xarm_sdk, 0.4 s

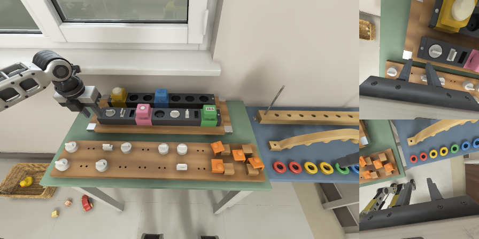R 268 -392 207, 17 0 -98, 0 -100 0, 40. L 467 321 118, 11 1 -99, 1 -100 0, 35. Base. Head 2 52. Camera 115 2 541, 62 2 -78, 3 -100 0
right.set_servo_cartesian([267.5, -392.2, 207.0, 179.8, -10.0, 0.0])
right.set_gripper_position(309)
left.set_servo_cartesian([466.8, 321.3, 118.0, -179.7, -6.2, 0.6])
left.set_gripper_position(268)
base.move(0.0, 0.0, 0.0)
head.move(1.6, 51.6)

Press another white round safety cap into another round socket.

right.set_servo_cartesian([267.6, -392.1, 206.7, 179.8, -10.0, 0.0])
left.set_servo_cartesian([406.7, 379.3, 99.9, -180.0, -15.3, 0.6])
left.set_gripper_position(306)
